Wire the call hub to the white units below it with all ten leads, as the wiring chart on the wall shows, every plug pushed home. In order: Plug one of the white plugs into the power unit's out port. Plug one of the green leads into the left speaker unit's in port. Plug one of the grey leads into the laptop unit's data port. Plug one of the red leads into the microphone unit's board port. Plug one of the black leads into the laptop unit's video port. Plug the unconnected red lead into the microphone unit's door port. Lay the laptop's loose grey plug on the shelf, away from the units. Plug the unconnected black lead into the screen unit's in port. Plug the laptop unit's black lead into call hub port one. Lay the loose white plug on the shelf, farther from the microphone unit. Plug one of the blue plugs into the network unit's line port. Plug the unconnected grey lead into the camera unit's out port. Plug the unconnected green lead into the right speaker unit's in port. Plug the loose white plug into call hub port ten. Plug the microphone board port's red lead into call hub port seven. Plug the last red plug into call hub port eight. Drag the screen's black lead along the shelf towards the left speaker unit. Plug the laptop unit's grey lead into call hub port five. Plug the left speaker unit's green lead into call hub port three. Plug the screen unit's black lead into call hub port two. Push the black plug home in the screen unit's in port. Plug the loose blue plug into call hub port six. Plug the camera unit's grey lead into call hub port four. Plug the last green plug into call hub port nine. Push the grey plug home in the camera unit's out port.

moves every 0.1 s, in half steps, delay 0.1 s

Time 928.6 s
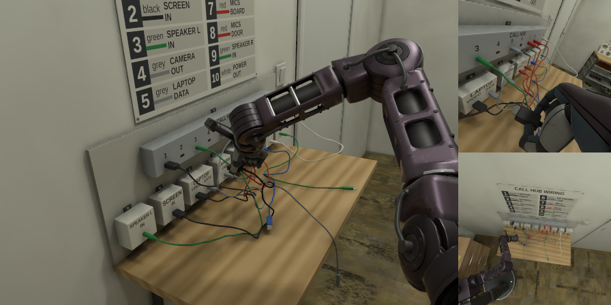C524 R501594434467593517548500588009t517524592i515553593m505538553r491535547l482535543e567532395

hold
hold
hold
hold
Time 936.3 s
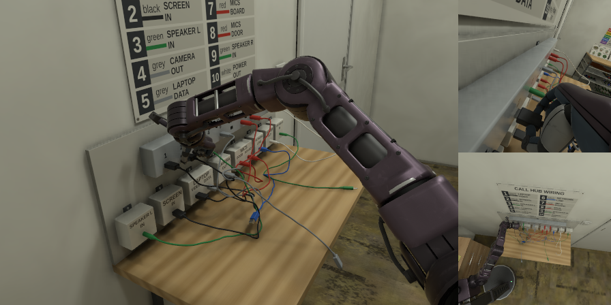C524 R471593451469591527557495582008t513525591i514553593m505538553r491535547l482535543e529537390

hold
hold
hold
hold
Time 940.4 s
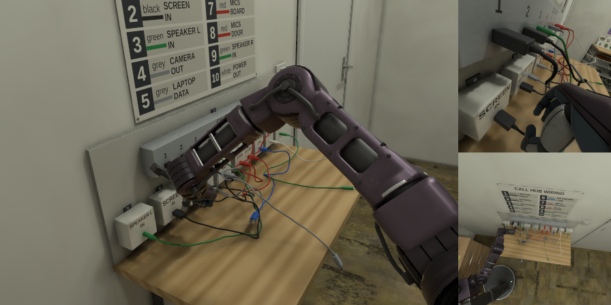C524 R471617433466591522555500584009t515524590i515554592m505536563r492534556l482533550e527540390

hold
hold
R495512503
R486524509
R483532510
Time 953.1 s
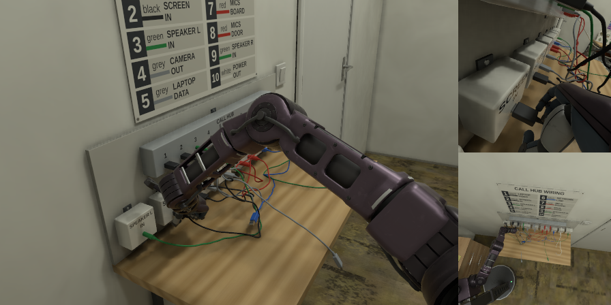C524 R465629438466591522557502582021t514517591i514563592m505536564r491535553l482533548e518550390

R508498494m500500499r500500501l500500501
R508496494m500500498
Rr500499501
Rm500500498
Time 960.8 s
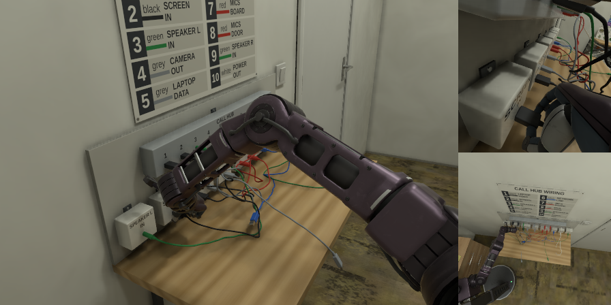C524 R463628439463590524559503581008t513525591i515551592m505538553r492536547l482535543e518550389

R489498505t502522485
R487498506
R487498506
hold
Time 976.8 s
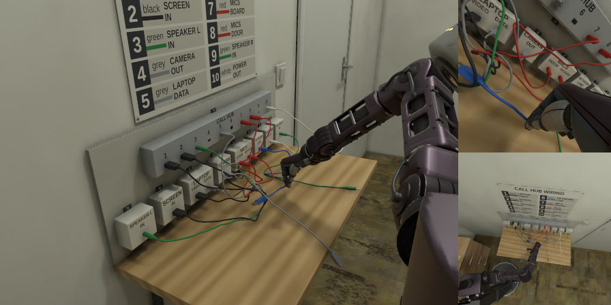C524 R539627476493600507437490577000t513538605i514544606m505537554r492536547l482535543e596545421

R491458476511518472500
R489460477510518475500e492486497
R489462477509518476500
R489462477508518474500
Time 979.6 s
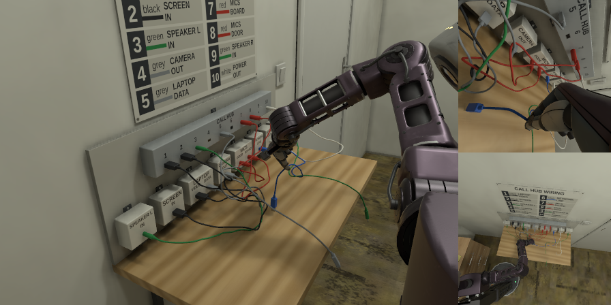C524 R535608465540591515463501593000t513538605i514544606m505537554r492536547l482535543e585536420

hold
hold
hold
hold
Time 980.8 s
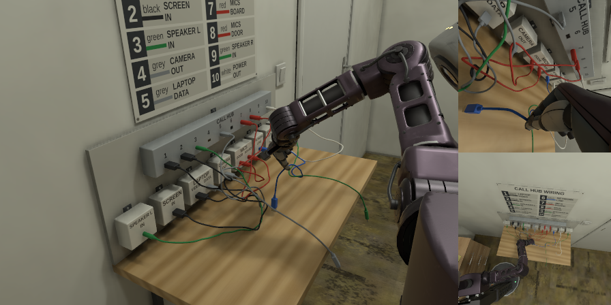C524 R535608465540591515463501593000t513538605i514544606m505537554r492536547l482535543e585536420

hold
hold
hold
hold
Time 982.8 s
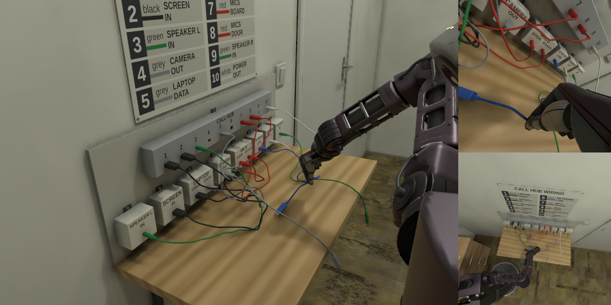C524 R553622470512599505461500592000t513538605i514544606m505537554r492536547l482535543e602538415

R533536513492498520500
R530538512493498517500
R529536510493498517500
R524534509493498514500
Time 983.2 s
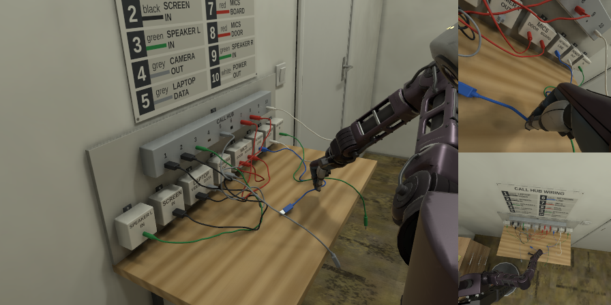C524 R561631473497600499459500591000t513538605i514544606m505537554r492536547l482535543e606542415

R519528507496498511500
R513522505497500508500
R511518504496500506500
R510518502498500505500
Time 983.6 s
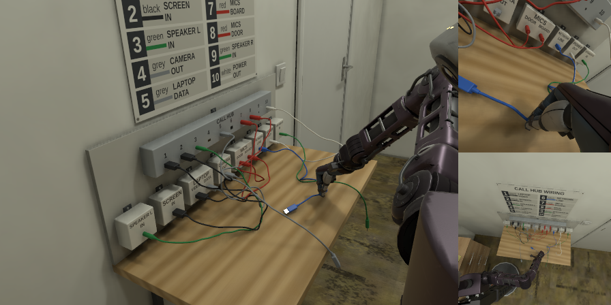C524 R564636474490599496458499591000t513538605i514544606m505537554r492536547l482535543e606545417

R504512500499500503500
hold
hold
hold
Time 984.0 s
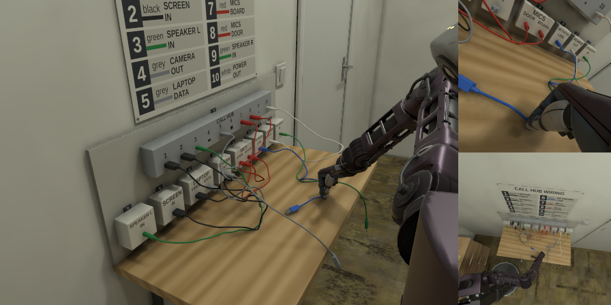C524 R565638475487599494459500591000t513538605i514544606m505537554r492536547l482535543e606547417

hold
hold
hold
hold
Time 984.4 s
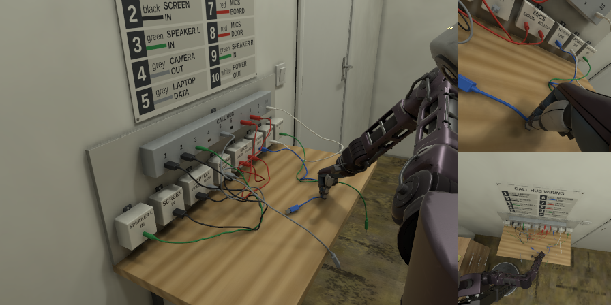C524 R565638475487599495459500591000t513538605i514544606m505537554r492536547l482535543e606547417

hold
hold
hold
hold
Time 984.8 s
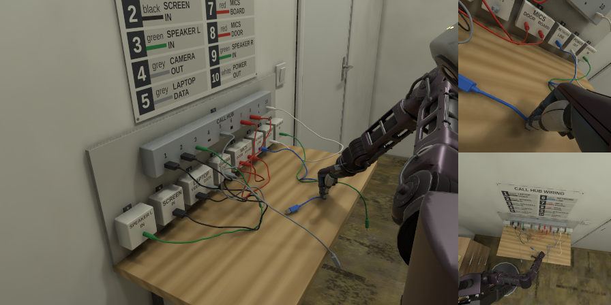C524 R565638475487599495459500591000t513538605i514544606m505537554r492536547l482535543e606547417

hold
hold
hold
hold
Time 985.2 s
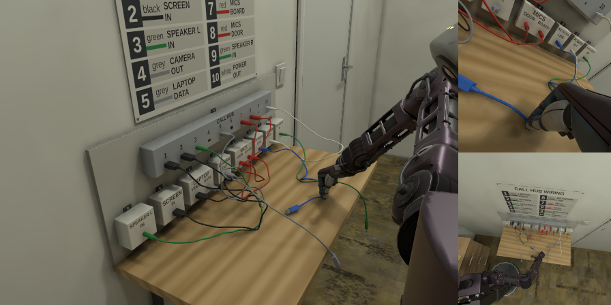C524 R565638475487599495459500591000t513538605i514544606m505537554r492536547l482535543e606547417

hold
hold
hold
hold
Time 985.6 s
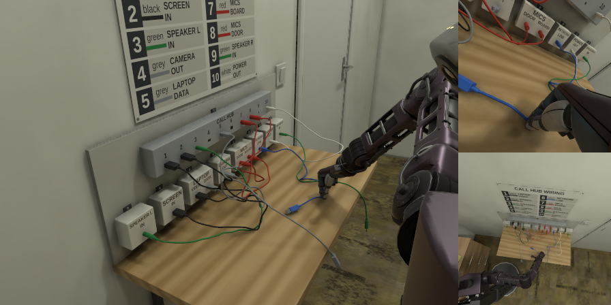C524 R565638475487599495459500591000t513538605i514544606m505537554r492536547l482535543e606547417

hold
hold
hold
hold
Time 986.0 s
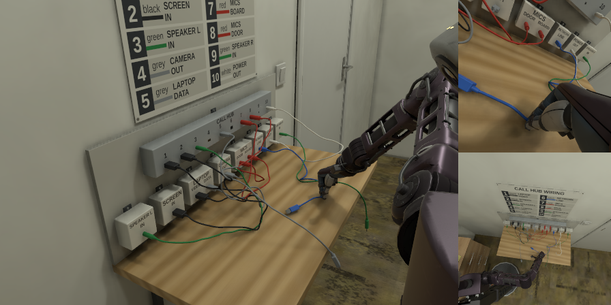C524 R565638475487599495459500591000t513538605i514544606m505537554r492536547l482535543e606547417

Rt504532483m500500499
Rt503523489i505478488m500500501r500500501l500500501
Rt501502497i501497497m500498503r500499505l500499502
Rt500484500i499512500m500499507l501498506
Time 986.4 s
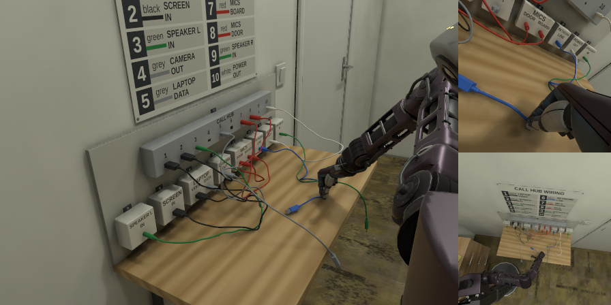C524 R565638475487599495459500591000t513537605i514544606m505537554r492535548l482535543e606547417

Rt500482499i499515500m500500505r500499506l500499504
Rt500482499i498516500m500500503
Rt500492500i499507500m500500502r500499503l500500501
Rt500498500i500501500l500500501
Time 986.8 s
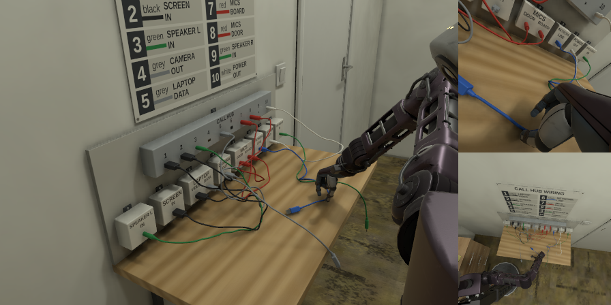C524 R565638475487599495459500591016t513519604i513560605m505536560r492534554l482533548e606547417

Rm500500502l501499502
Rt500502500l500500501
R499498498t500501500i500499500l500500501
R499482498l500500501
R494462496499500503500
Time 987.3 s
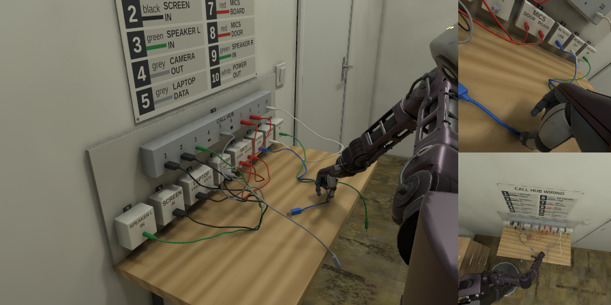C524 R565638475487599494459500591016t513520604i513559605m505536562r492533555l482533549e606547417

R475460485493496512500
R454470473487494524500
R440484467483492530500
R440492467484492532500
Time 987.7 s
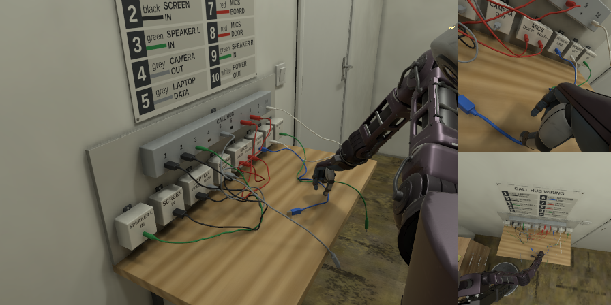C524 R561632472479597490457500590016t513520604i513559605m505536562r492533555l482533550e599539417

R448498469487492528500
R458500476489494523500
R475500485
R490500494496500506500
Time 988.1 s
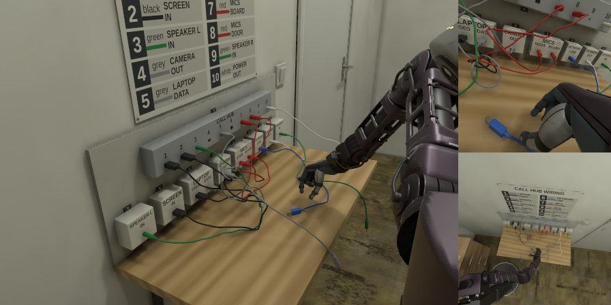C524 R550631466462590479452500588016t513520604i513559605m505536562r492533555l482533550e597540419

hold
R499498498500500500500
hold
hold
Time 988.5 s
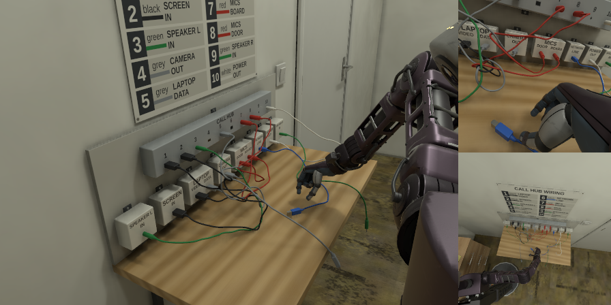C524 R548631466459589478452500588016t513520604i513559605m505536562r492533555l482533550e597541419

Ri500501500
Rt500494501i499508501
Rt500483502i499518501
Rt500475500i500524499
Rt500477497i501521497
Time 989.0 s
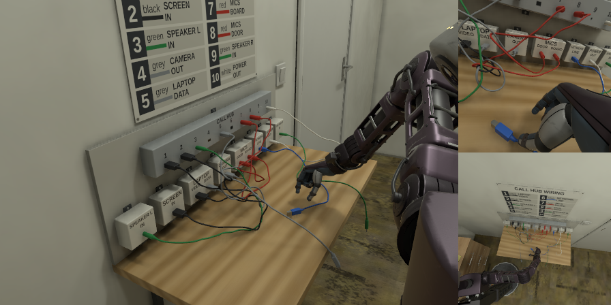C524 R548630466460589478452500588022t513516605i512565606m505536562r492533555l482533550e597541419

Rt500486497
hold
Ri500501500
hold
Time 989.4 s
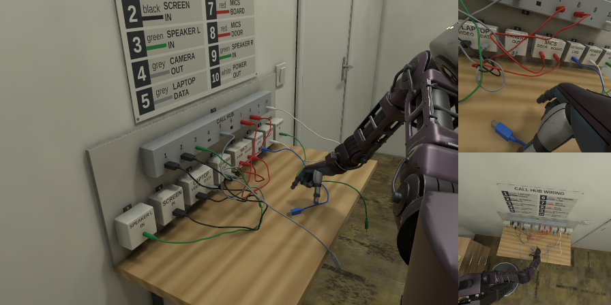C524 R548630466460589478452500588061t512489603i513589604m505536562r492533555l482533550e597541419

hold
R497506484501498497500
R493514468503494496500
R492518455503492496500
R493522452505492496500
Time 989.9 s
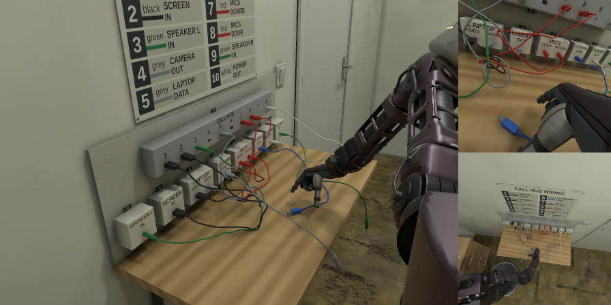C524 R548632463461590478450500587061t512489603i513589604m505536562r492533555l482533550e599541418

R495524456504494494500
R495524462
R497522475501498497500
R499518483
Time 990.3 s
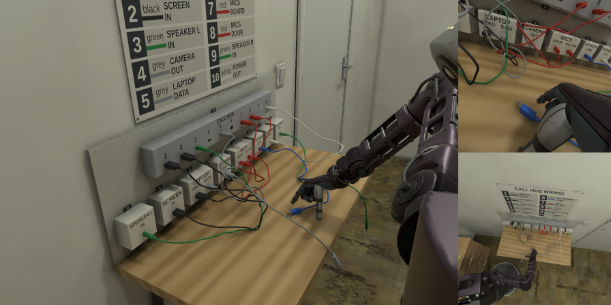C524 R547636455465591478447500585061t512489603i513589604m505536562r492533555l482533550e609548416

R500512487500498500500
R500504487
R502496486
R502492486
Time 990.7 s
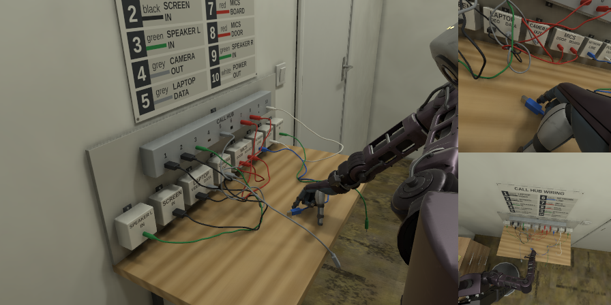C524 R548639452465591478446500584061t512489603i513589604m505536562r492533555l482533550e614553415

R502492486
R502494486
R502494486
R502494486
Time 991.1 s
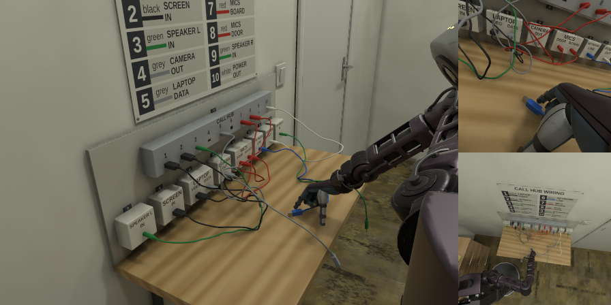C524 R549637450465591478446500584061t512489603i513589604m505536562r492533555l482533550e618554412

R502496486
R501498484
hold
hold
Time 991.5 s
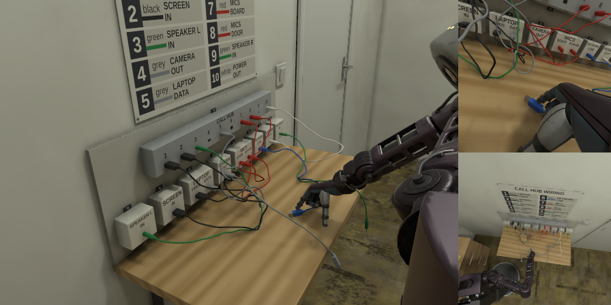C524 R550637447465591478446500584061t512489603i513589604m505536562r492533555l482533550e621555410

hold
hold
hold
hold
R496502497
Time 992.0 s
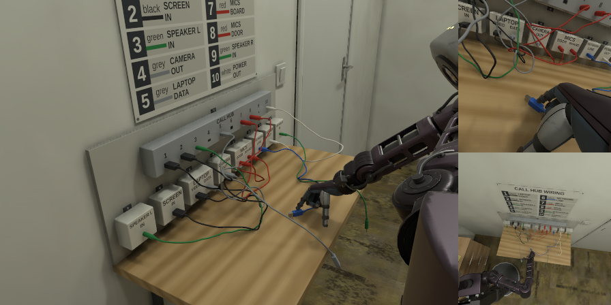C524 R550637447465591478446500584061t512489603i513589604m505536562r492533555l482533550e621555410

R497502499
R496502502
R495500504
R494498505
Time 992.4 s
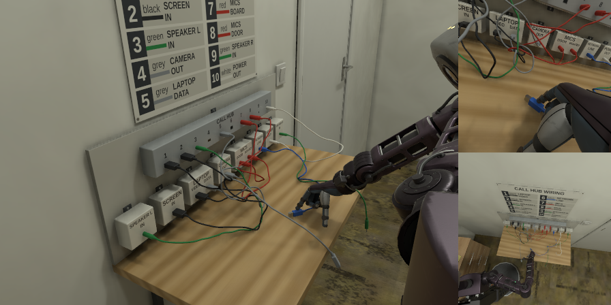C524 R549637448465591478446500584061t512489603i513589604m505536562r492533555l482533550e621555410

R494498507
R494500507
R494502507
R494500507
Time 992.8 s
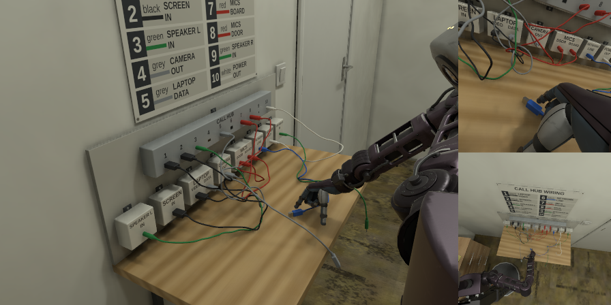C524 R549637450465591478446500584061t512489603i513589604m505536562r492533555l482533550e618553411

R494500507
R494502507
R494504505
R494504505
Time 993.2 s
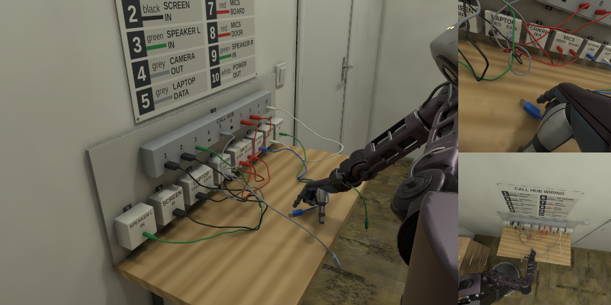C524 R548637451465591478446500584061t512489603i513589604m505536562r492533555l482533550e615551413

R494504505
R495504504
hold
hold
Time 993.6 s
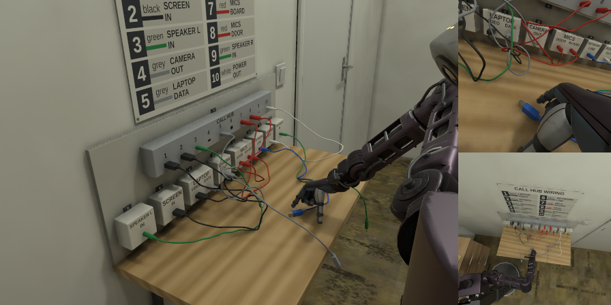C524 R547638453465591478446500584061t512489603i513589604m505536562r492533555l482533550e613551415

R497500499
hold
hold
R500492491
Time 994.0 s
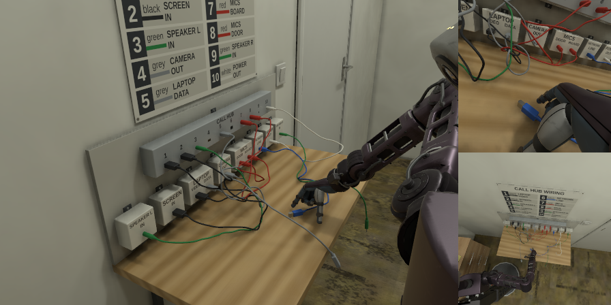C524 R547638453465591478446500584061t512489603i513589604m505536562r492533555l482533550e612551415

R504486485
R508484479
R507490472
R507498472e544534477
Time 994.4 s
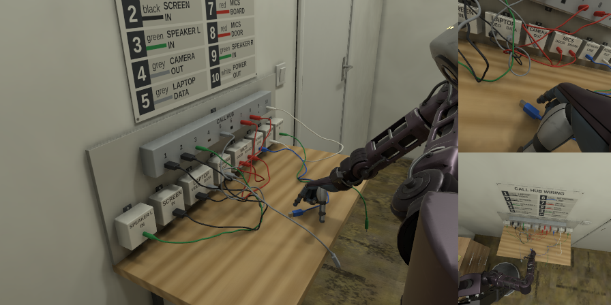C524 R549636450465591478446500584061t512489603i513589604m505536562r492533555l482533550e615550413

R504504476
R501508484
R497508493
R496508497
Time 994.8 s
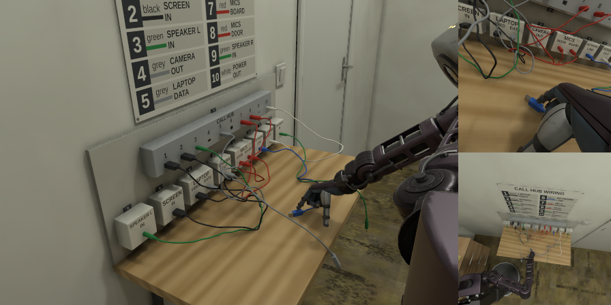C524 R550636447465591478446500584061t512489603i513589604m505536562r492533555l482533550e623556409

R496506497
hold
hold
hold
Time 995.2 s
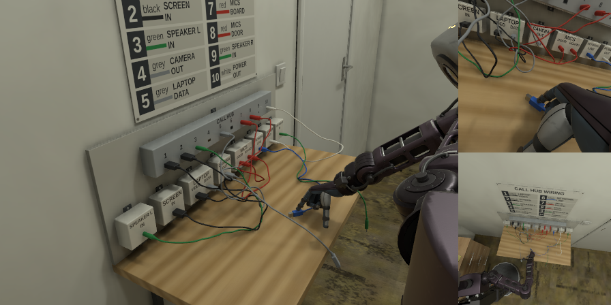C524 R550637447465591478446499584061t512489603i513590604m505536562r492533555l482533550e623557409

R496502500
R496500502
R495500503
R495500503i499499500
R494500505
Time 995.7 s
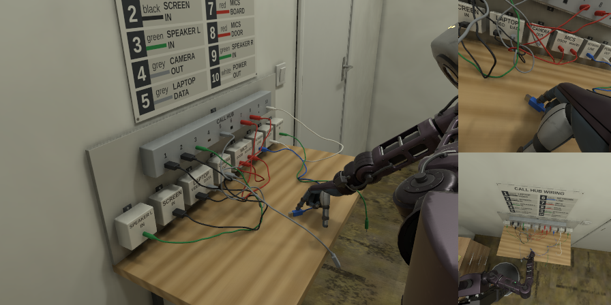C524 R550637447465591478446499584061t512489603i513589604m505536562r492533555l482533550e622557409

R494500507
R494500507i499503499
R495502504
R495502504i499504498
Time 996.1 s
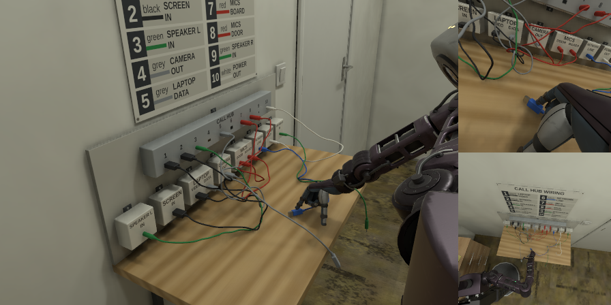C524 R549637449465591478446499584060t512489603i513587604m505536562r492533555l482533550e620555411

R494500505i500502499
R494502505
R494504505
R494504507
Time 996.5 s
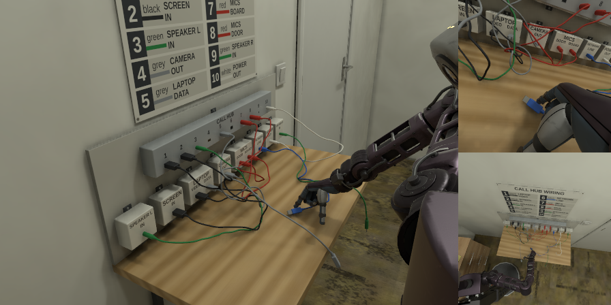C524 R548637451465591478446500584060t512489603i513588604m505536562r492533555l482533550e617553412

R494504507i500503499
R494506505
R493506503i500502499
Ri500499500
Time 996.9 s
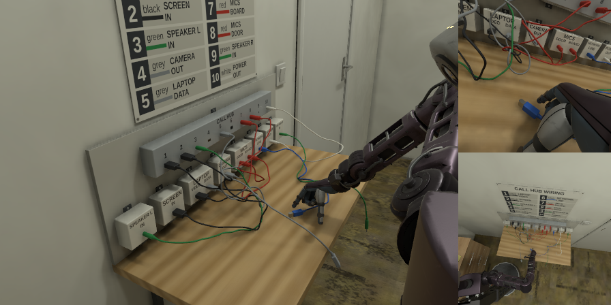C524 R548638452465591478446500584061t512489603i513590603m505536562r492533555l482533550e613551415

R497500499
hold
hold
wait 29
R499486498t500503501i500497501
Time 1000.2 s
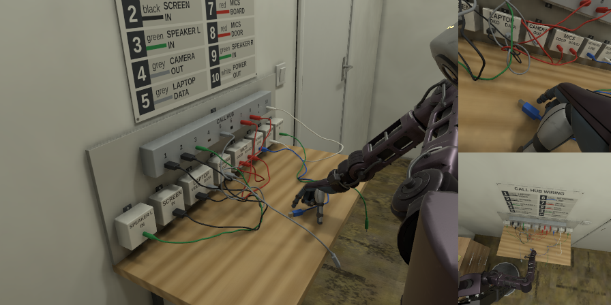C524 R547638453465591478446500584061t512489603i513589604m505536562r492533555l482533550e613551415

R498470501500502500500t500509500i499488497
R496460511496504506500t500511496i500483489
R494458520491506513500t500512491i500486487
R495468527489506514500t500511487i501490491
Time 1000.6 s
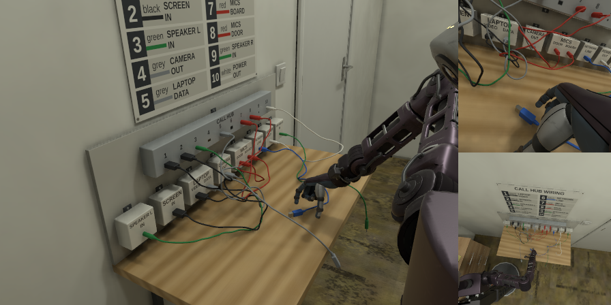C524 R548634453465591478447500585049t512496604i512579603m505536562r492533555l482533550e607543415

R497478526489506514500t501511490i501490497
R499488516494504510500t501512495i501489500
Rt501511498i501495500
Rt501508500i501498500
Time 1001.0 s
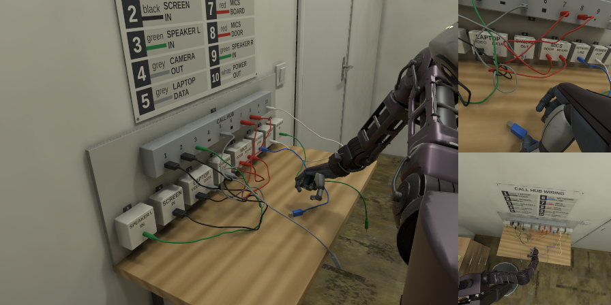C524 R547628459455586473450501587026t513511591i514563592m505536562r492533555l482533550e598538417

Rt500502499i501496498m500500499l500500499
Rt500498500i500498500m500501500l501500500
Rt500501500
Rt500501500i500499500m500500501
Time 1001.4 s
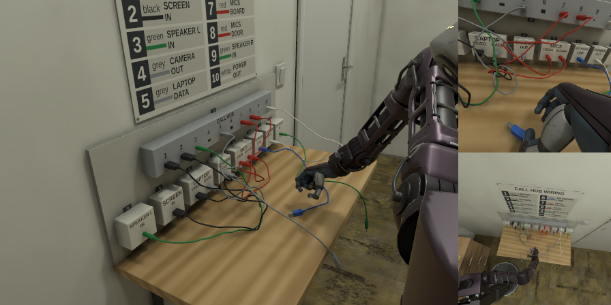C524 R547628459455585473450501587015t514519590i515557591m505536562r492533555l482533550e599538417

Rt500508498i501492497m500500499r500501499l500500499 B501497500
Rt500502499i500498499m500499500r500501500l499500500 B503486499
Rt500501500i499502501 B506472498
Rt500498501m500500501r500500501l500500501 B508461497
